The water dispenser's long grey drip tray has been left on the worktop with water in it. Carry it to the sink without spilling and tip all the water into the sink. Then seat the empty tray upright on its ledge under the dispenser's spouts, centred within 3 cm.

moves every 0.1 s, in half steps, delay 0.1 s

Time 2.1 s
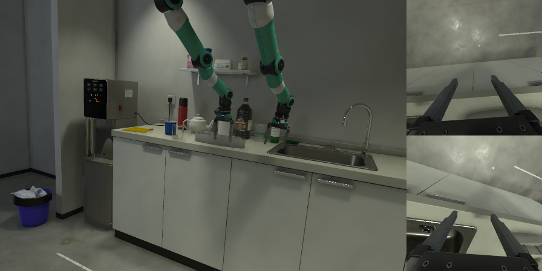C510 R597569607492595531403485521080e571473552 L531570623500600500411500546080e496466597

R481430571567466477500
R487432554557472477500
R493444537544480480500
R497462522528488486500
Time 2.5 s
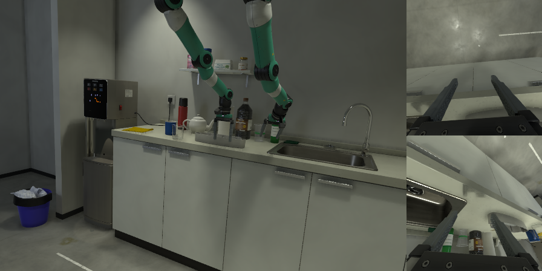C510 R593559620492578562400493496080e564479543 L531570623500600500411500546080e496466597

hold
R499492504
hold
hold
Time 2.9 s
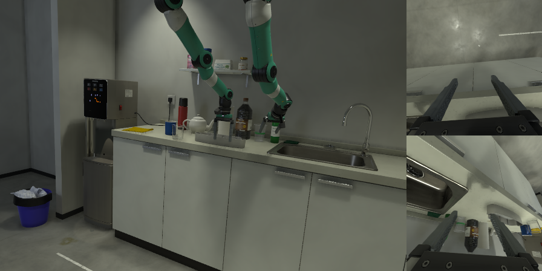C510 R593555622493571570400500491080e562480540 L531570623500600500411500546080e496466597

hold
B500500501
B501499507
B502496516
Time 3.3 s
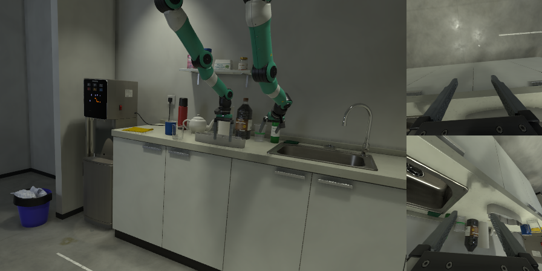C510 R593555622493571570400500491080e562480540 L531570623500600500411500546080e496466597

B503494526
B504492536
B505491545
B506489553
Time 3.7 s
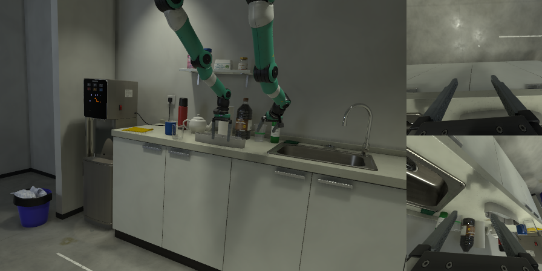C510 R589555629488571570401500483080e565480544 L528570625500600500408500540080e495466596

B507488559
B508486566
B508485571
R500498500 B509484576
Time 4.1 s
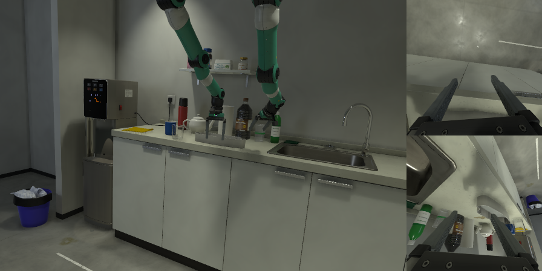C510 R579555644476571567406500467080e570480556 L519570629500600500403500523080e492466595

B509484579
B510483581
B510483582
B510483581
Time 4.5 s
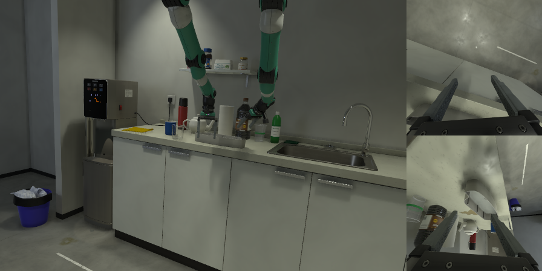C510 R562555660462571559416500445080e573480572 L507570631500600500400500500080e488466592

B510484580
B509484577
B509485573
B508486568
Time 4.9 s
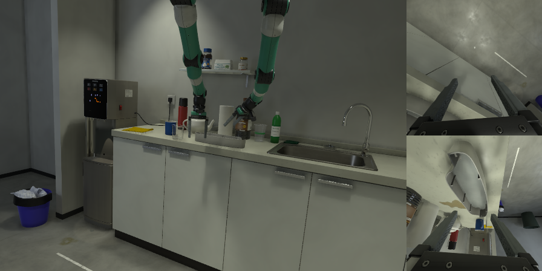C510 R541554672449571548432500427080e572480589 L494570631500600500403500476080e485466589

B507487563
B506488556
B506490548
B505492539
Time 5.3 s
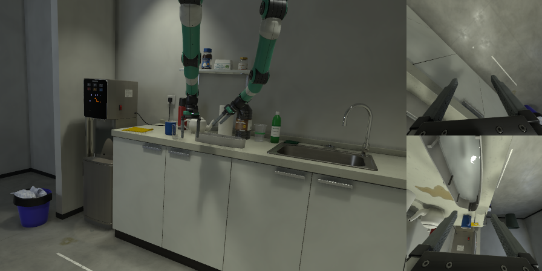C510 R522554678440571538447500415080e569480603 L484570629500600500409500458080e484466585

B503494530
B502496520
B501498511
R500500500
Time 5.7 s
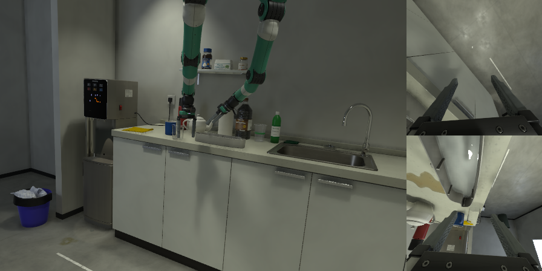C510 R513554679437571532455500411080e566480609 L480570627500600500414500449080e483466584

hold
hold
hold
L500502500
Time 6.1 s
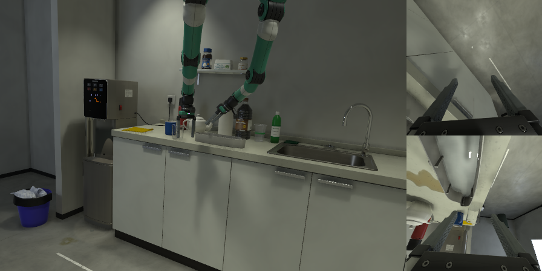C510 R512554679437571531456500410080e566480609 L479570627500600500414500449080e483466584

R500510500e500510500 L500510500e500510500
R500526500e500526500 L500526500e500528498
R500546500e499542504 L500546500e500534508
R500560500e499550506 L500560500e499540514
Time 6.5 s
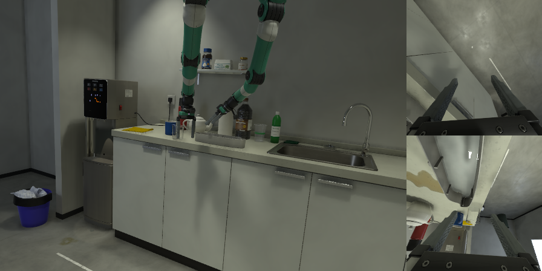C510 R512556679437571531456500410080e566482609 L479572627500600500414500449080e483467584

R500564502e499556506 L500564502e499546512
R500558500e500558500 L500560502e499556504
R500544500e501554494 L500546502e501566486
R500526500 L500526502e502548484
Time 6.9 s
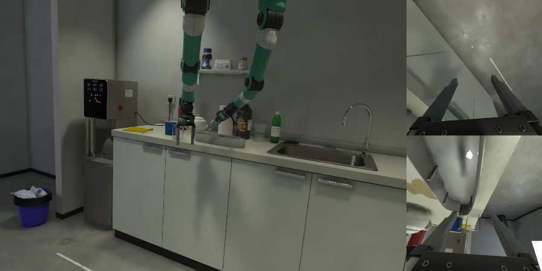C510 R512566679437571531456500410080e566491610 L479582626500600500414500449080e483475586

Le501526488
hold
hold
R500502498500500500495
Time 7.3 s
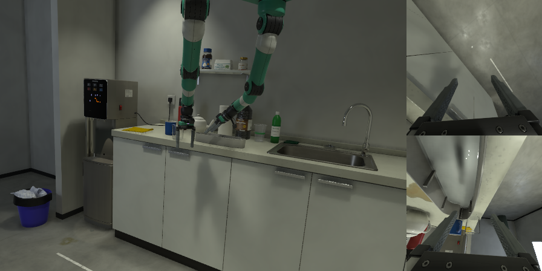C510 R512569679437571531456500410080e566495609 L479585627500600500414500449080e483481584

R505504497
R509510496500500500481
R516520492
R526530488500500500480
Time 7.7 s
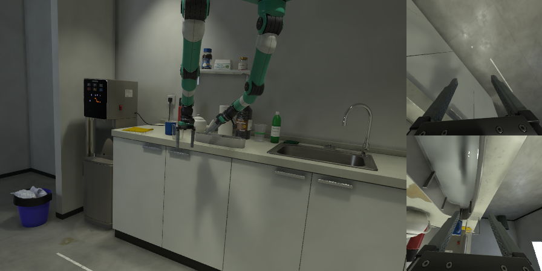C510 R512570679437571531456500410062e566495609 L479585627500600500414500449080e483481583

R533540483
R540546481500500500480
R540546481
R537542484500500500494
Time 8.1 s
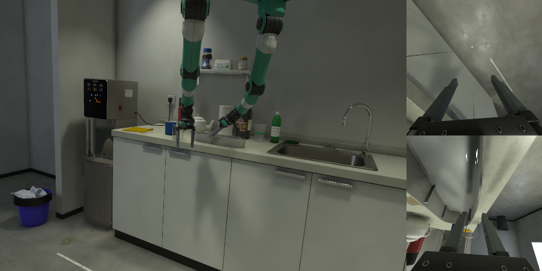C510 R517576677436571531456500410028e568495610 L479585627500600500414500449080e483481583

R528532488
R519522490
R510512494
R505506497
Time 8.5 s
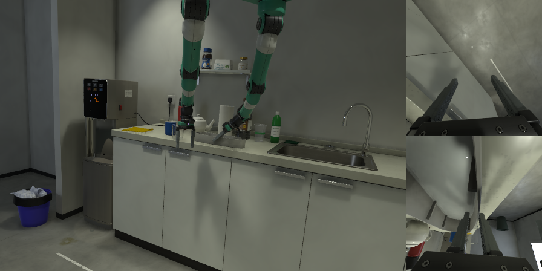C510 R522581674436570531456500410022e569494614 L479585627500600500414500449080e483481583

hold
R500502500500500498478
hold
R500500500
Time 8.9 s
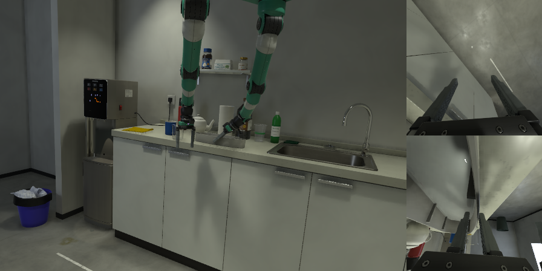C510 R523582674436571531456500410022e569493614 L479585627500600500414500449080e483481583

hold
hold
R500494502
R500488502
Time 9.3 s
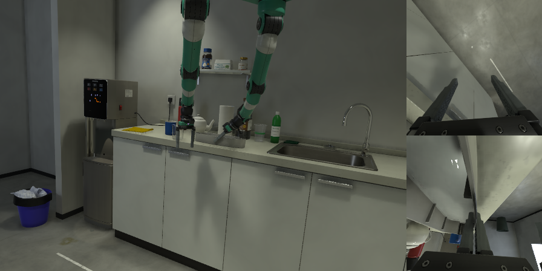C510 R523582674437571531456500410003e569494614 L479585627500600500414500449080e483481583

R500476500
R500466502
R500458500
R502456500
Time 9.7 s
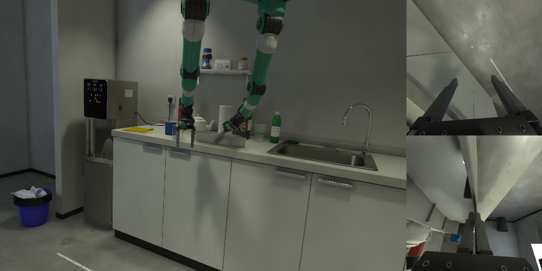C510 R523579674437571531456500410003e569495609 L479585627500600500414500449080e483481583

R502462500
R500472500
R500484502
hold
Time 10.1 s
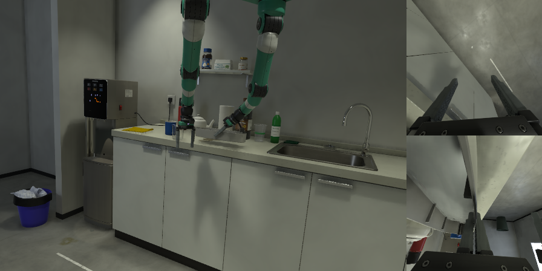C510 R523573674437571531456500410003e570497604 L479585627500600500414500449080e483481583

R500496502
hold
hold
hold
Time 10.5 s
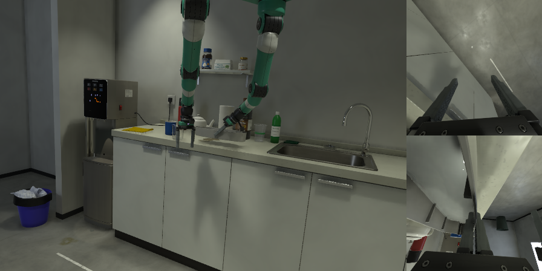C510 R523572674437571531456500410003e570497603 L479585627500600500414500449080e483481583

hold
hold
R504498499502502500500
R511498498502506500500
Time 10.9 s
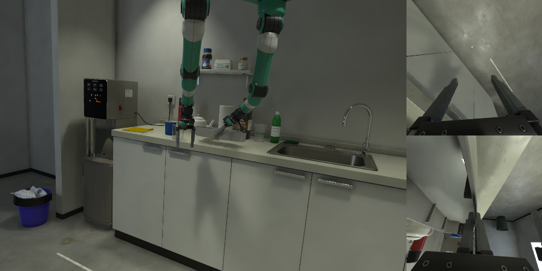C510 R523572674437571531456500410003e570497603 L479585627500600500414500449080e483481583

R522496495502512500500
R532496493500518500500
R546496490500526500500
R559496487500534500500
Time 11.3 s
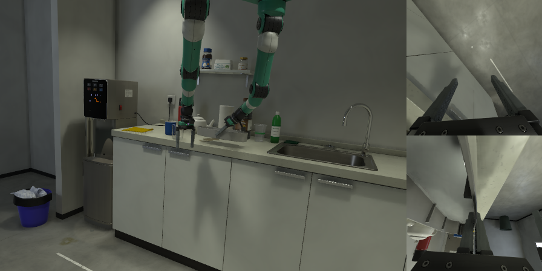C510 R526572673439571535451500413003e571498599 L479585627500600500414500449080e483481583

R574494483502540500500
R587494482502544500500
R598494478502546500500
R604494478502548500500
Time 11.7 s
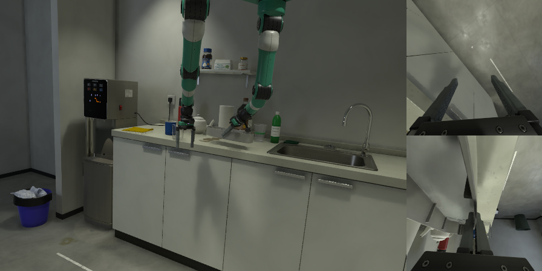C510 R537571671447571547433500425003e573499588 L479585627500600500414500449080e483481583

R611496476502548500500
R618496473500548500500
R624496473500550500500
R631498470500550498500
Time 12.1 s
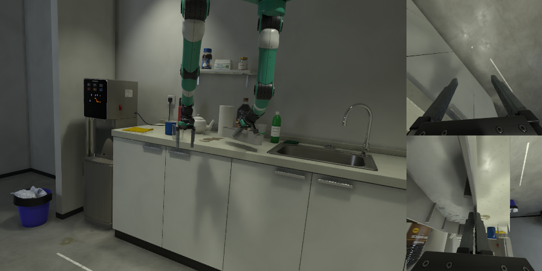C510 R555570667461570560416500446003e572499576 L479585626500600500414500449080e483481583

R636500467500548498500
R640500466500548498500
R642500465500548498500
R644500465500548498500
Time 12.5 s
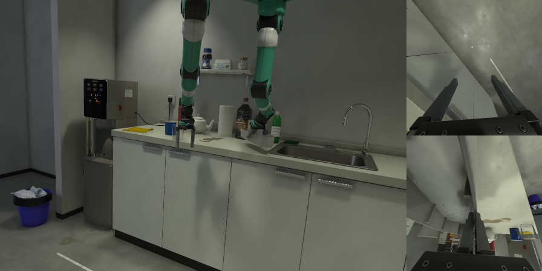C510 R577570662479570568404499471003e566498571 L479585627500600500414500449080e483481583

R645502463500548498500
R647504462500548498500
R645504461500548498500
R643504461499548498500
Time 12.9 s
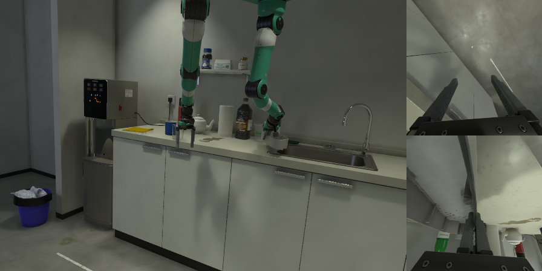C510 R600570656498570571400499498003e562498575 L479585627500600500414500449080e483481583

R637504463498546500500
R625504467498542500500
R608504471499536498500
R588504476499530498500
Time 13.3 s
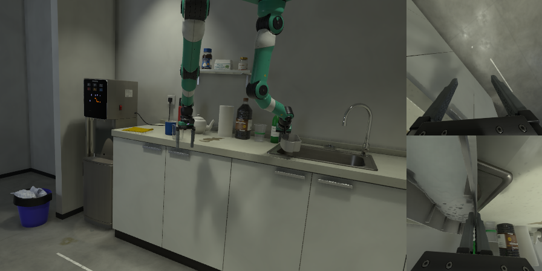C510 R623571650517570569403499524003e565499581 L479585627500600500414500449080e483481583

R564502483499522498500
R542502490500516500500
R522500495
hold
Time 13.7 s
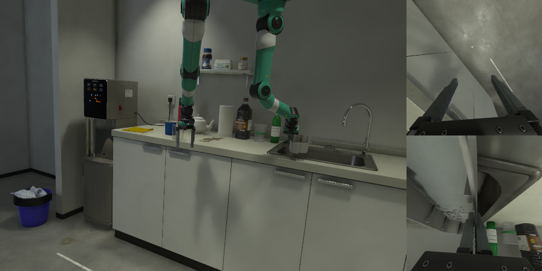C510 R635572646527570566408499538003e569499584 L479585627500600500414500449080e483481583

R502498499499500498500
hold
hold
hold
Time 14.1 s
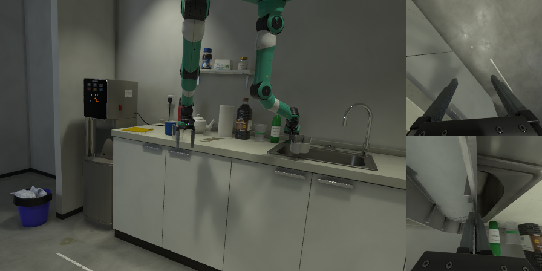C510 R636572646528570565408500540003e570499584 L479585627500600500414500449080e483481583

hold
R504500499495500497500
R509500496489500495500
R515500489482498489500
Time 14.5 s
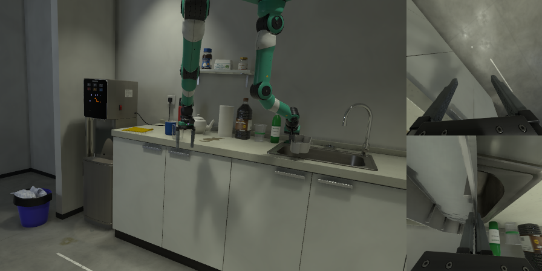C510 R636572646528571565408500540003e570499584 L479585627500600500414500449080e483481583

R521500482477496486500
R527502476469494482500
R533500473466492479500
R536500470462492476500
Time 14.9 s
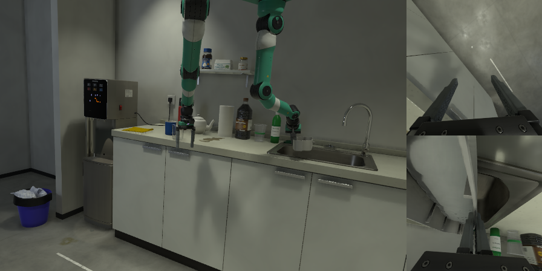C510 R639572643531576556408511537003e570499584 L479585627500600500414500449080e483481583

R538498470461490476500
R539498468461490476500
R539496466461490476500
R540496464462490476500
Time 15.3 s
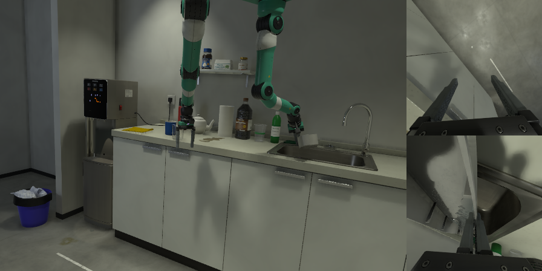C510 R645573638539583540409530528003e572499585 L479585627500600500414500449080e483481583

R540496464462492476500
R541494465462490476500
R542492463462490476500
R540492462461490476500
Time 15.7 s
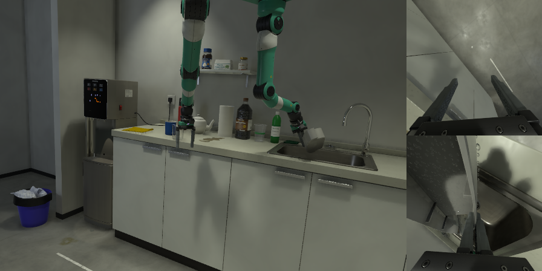C510 R651572632548585523412546514003e574499586 L479585627500600500414500449080e483481583

R542492461461492474500
R542490461461492474500
R542488461462490476500
R544486461462490476500
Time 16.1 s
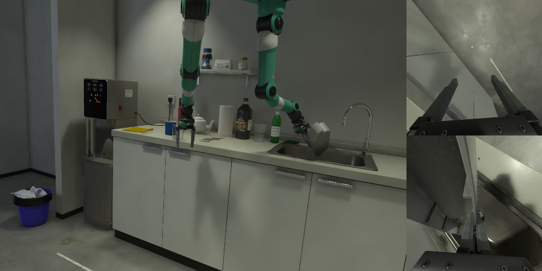C510 R658571626558581506419559498003e577499588 L479585627500600500414500449080e483481583

R545486459461490476500
R545486459461490476500
R545484459460492478500
R543482459460492478500
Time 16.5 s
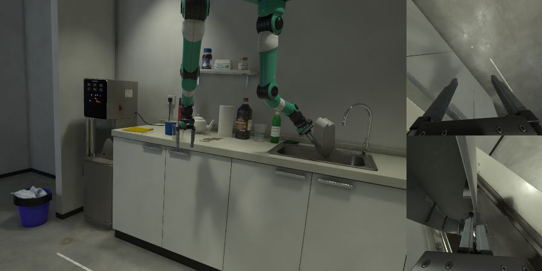C510 R666569619569572492428566479003e579499590 L479585627500600500414500449080e483481583

R545480459461492476500
R545480459461490476500
R545480459460490478500
R545478459460492478500
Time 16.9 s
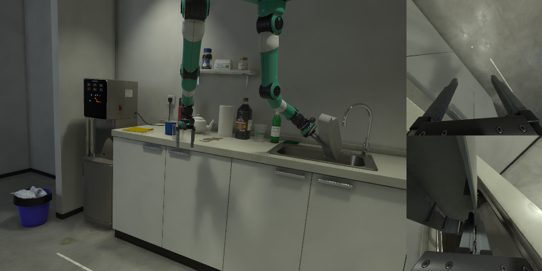C510 R673566612578560481438568461003e583498593 L479585627500600500414500449080e483481583

R545476459460492478500
R542476463464492479500
R539478468467492482500
R528482478477494486500
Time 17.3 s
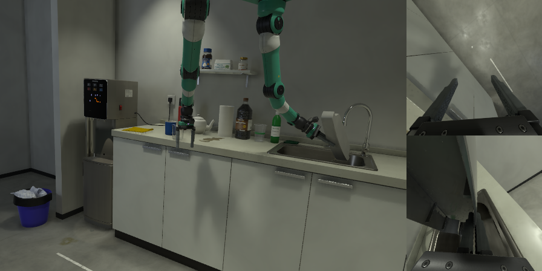C510 R681563605585544473449564443003e589497596 L479585627500600500414500449080e483481583

R520488486484496490500
R510492492491498494500
hold
hold
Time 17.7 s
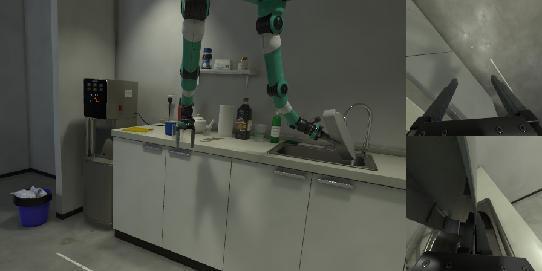C510 R685561602589535471455560434003e593495598 L479585627500600500414500449080e483481583

hold
hold
hold
R492502506503498503500
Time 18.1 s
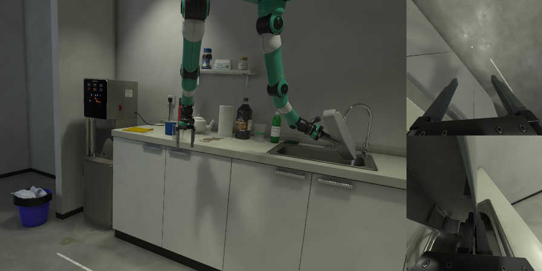C510 R685560602589535471455560434003e594495599 L479585627500600500414500449080e483481583

R480506514507496504500
R459510531516492504500
R443512550524488504500
R422512566532484506500
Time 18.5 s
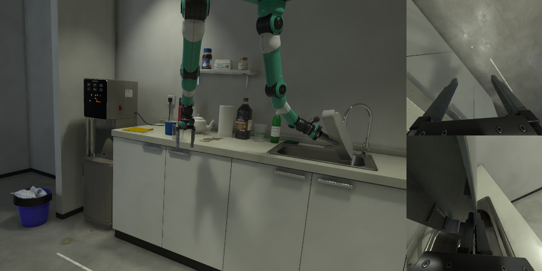C510 R682561604589537474455561435003e590496597 L479585627500600500414500449080e483481583

R410510575537480507500
R401508579541478510500
R394506579540476512500
R393502577539476516500
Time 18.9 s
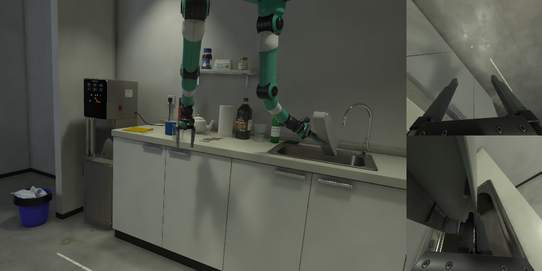C510 R668563616589545490458571444003e577499589 L479585627500600500414500449080e483481583

R389500574537476517500
R388498570536476521500
R387498567534474523500
R384496562533474526500
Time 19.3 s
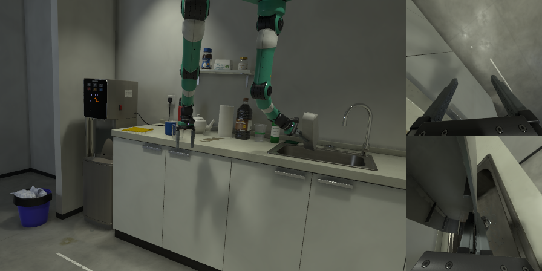C510 R650563628584553512458578455003e568499578 L479585627500600500414500449080e483481583

R383498560530474528500
R380498555527474531500
R379500551525472533500
R378502546521472534500
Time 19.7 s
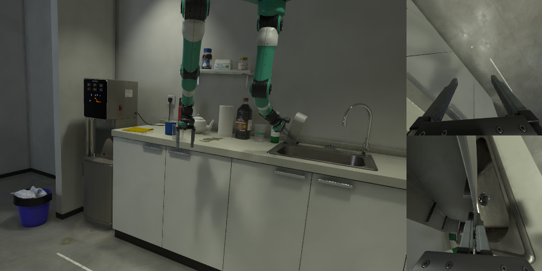C510 R631563638572561533452579462003e566497567 L479585627500600500414500449080e483481583

R374504544518472535500
R371504539516472537500
R368506534513472538500
R367508529509472539500
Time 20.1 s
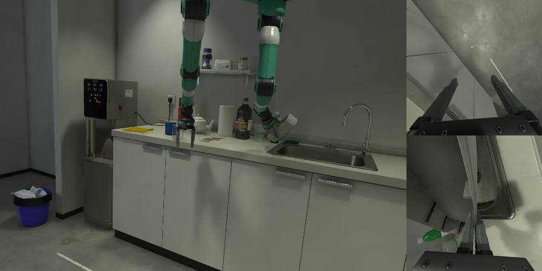C510 R610563645553568550443573462003e570495560 L479585627500600500414500449080e483481583

R364508525507472539500
R363508520505470540500
R361510514503470540500
R358510509501470539500
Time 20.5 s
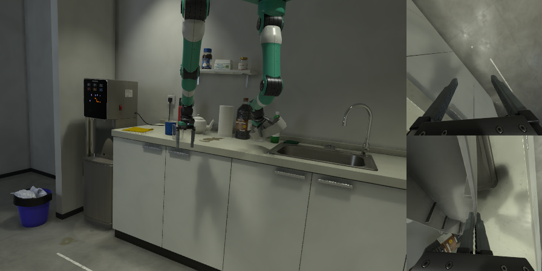C510 R588565649529574560434561456003e576494557 L479585627500600500414500449080e483481583

R357510504499472539500
R354508498494472540500
R352508493492470539500
R351508488492470539500
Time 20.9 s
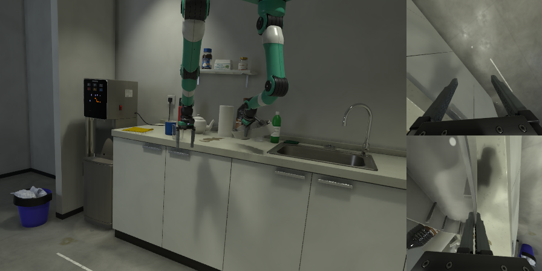C510 R565566651502578562431546445003e582494559 L479585627500600500414500449080e483481583

R350506482491470539500
R349504478489472538500
R349502476489472538500
R350500472487474536500
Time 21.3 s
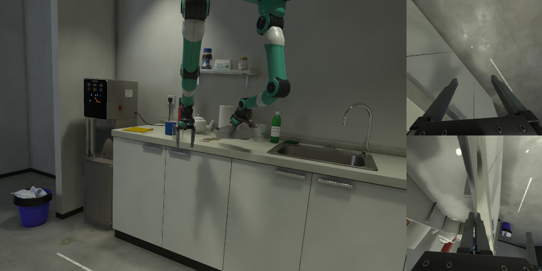C510 R541567648475578557433528432003e585495565 L479585627500600500414500449080e483481583

R353496468487476536500
R363494469488478532500
R378492470489480530500
R407494477490484522500
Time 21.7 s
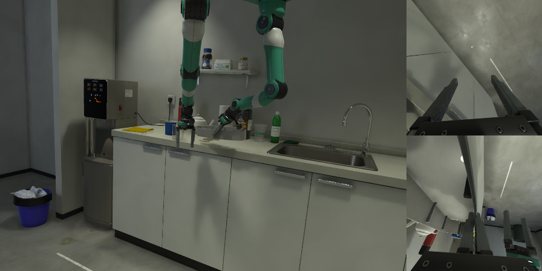C510 R517567644453575547439510422003e584497573 L479585627500600500414500449080e483481583

R436494484492490515500
R465496491496494507500
hold
hold
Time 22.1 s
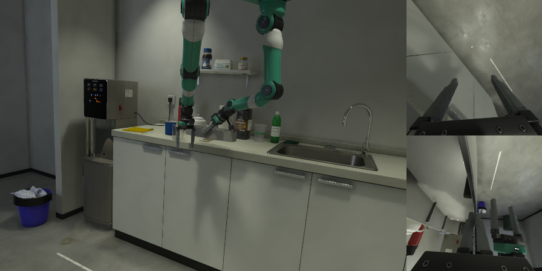C510 R504566640442571540444500417003e581498577 L479585627500600500414500449080e483481583

hold
hold
hold
hold
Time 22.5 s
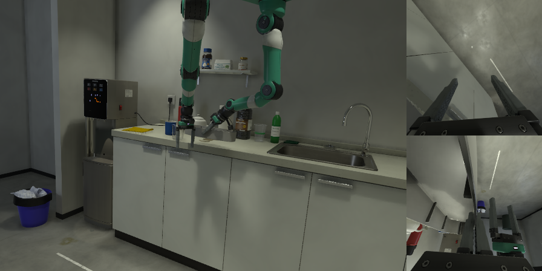C510 R504566640442571539444500417003e581498577 L479585627500600500414500449080e483481583

B500500501
B501501511
B503502528
B505503543
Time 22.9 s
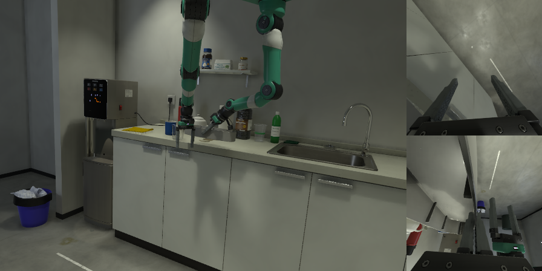C510 R503566640441571538445500416003e581498578 L478585626500600500415500448080e482481583

B505503549
B504502544
R500500500500500502500 B503501530
R502500500
